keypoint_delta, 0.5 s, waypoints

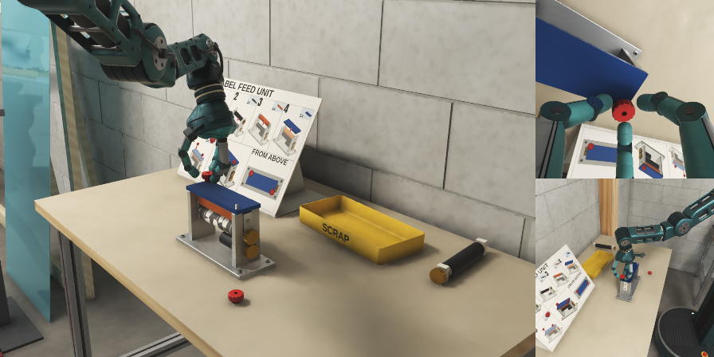R -126 399 1176, -13 98 16, -60 -20 77, 33, tips 0 -25 152, 21 12 152, -21 12 152. Base. Camera 552, 0 33 94, 100 0 0

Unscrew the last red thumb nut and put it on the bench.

R473500498495501497614499512t500499500i501501500m500500500 B500500500
